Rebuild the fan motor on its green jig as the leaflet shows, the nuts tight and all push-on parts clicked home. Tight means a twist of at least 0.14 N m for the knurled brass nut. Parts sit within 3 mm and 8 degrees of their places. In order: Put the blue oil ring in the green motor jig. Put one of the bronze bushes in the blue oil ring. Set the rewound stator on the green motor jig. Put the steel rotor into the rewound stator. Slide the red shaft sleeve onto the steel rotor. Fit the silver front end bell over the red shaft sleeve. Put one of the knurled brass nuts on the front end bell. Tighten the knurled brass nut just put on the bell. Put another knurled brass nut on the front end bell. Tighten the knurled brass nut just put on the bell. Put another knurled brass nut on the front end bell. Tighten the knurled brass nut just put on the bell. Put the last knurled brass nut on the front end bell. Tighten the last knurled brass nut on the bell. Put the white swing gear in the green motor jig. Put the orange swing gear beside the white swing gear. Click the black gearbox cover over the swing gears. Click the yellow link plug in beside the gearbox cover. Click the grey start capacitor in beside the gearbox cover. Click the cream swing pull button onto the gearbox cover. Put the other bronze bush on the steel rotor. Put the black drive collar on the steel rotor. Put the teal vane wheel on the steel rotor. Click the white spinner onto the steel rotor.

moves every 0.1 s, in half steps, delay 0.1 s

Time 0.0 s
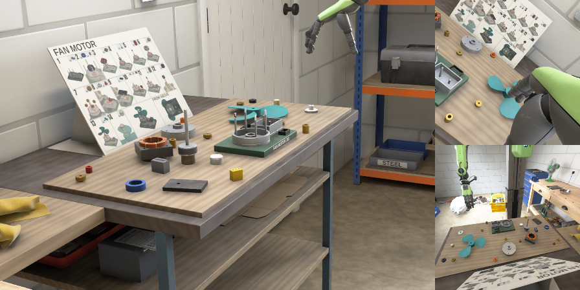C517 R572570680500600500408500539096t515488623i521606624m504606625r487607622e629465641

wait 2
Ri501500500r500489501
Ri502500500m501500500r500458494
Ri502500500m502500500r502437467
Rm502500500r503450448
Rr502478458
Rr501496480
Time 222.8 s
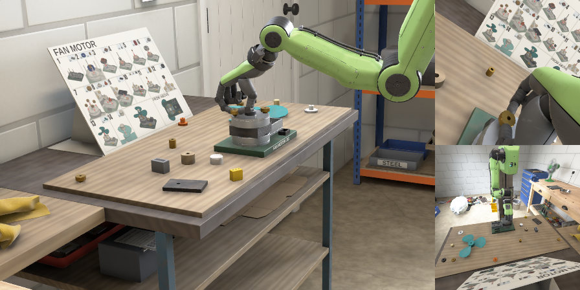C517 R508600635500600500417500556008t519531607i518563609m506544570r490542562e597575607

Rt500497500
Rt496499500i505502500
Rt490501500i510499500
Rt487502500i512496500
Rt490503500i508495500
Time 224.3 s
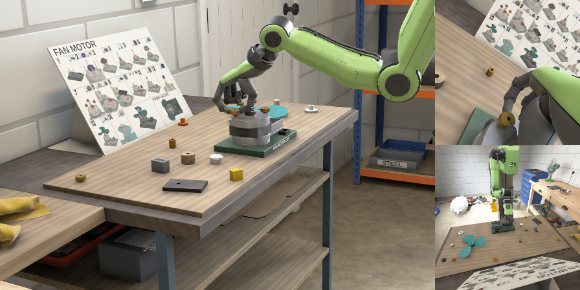C517 R508600635500600500417500556006t513533607i523563609m506544570r490542562e597575607

Rt506503498i496494497
Rt505504498
Rt502499499i498500499
Rt502497499i499503499
Rt501497500i499504500
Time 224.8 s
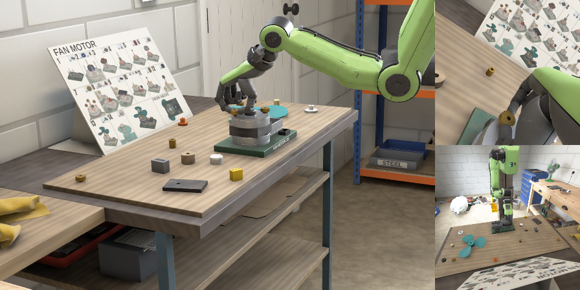C517 R508600635500600500417500556008t519531606i518564609m506544570r490542562e597575607

Rt498498500i503503500
Rt492500500i508500500
R500500500t488502500i512497500
Rt488503500i510495500
Rt494504500i505495500
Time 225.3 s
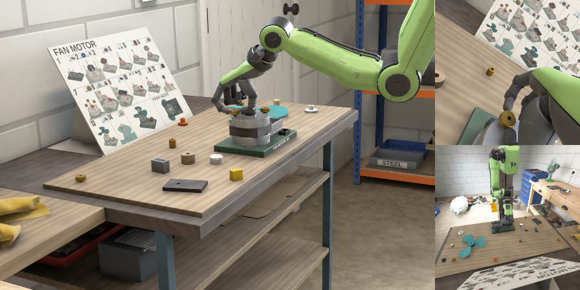C517 R508600635500600500417500556009t509530606i529564609m506544570r490542562e597575607

Rt498505500i499494499
Rt502507499i496493498
Rt504505499i496494498
hold
Rt504503499i496495498
Rt505503499i495496498
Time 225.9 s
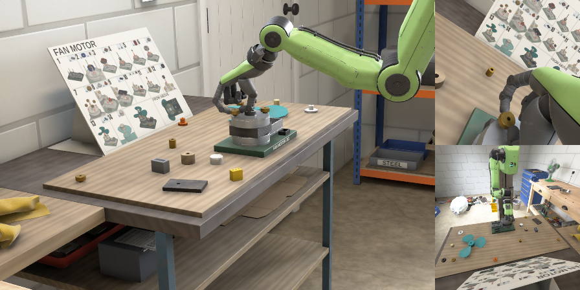C517 R508600635500600500417500556003t509534606i529560609m506544570r490542562e597575607

Rt506502499i494496498
Rt507502498i494496497
Rt508503498i495495497
Rt507503498i495494497
Rt506503498
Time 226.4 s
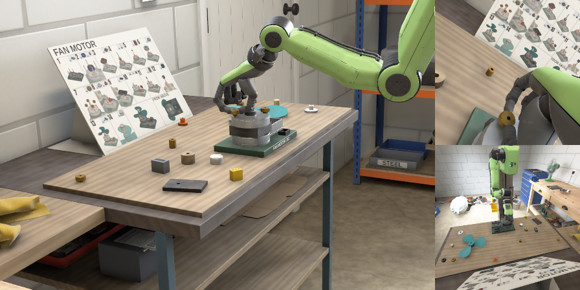C517 R508600635500600500417500556006t514533607i522563609m506544570r490542562e597575607

Rt503498499i497499499
Rt502498500i499501500
Rt502497500i500504500
Rt500498500i501503500
Rt495499500i506501500
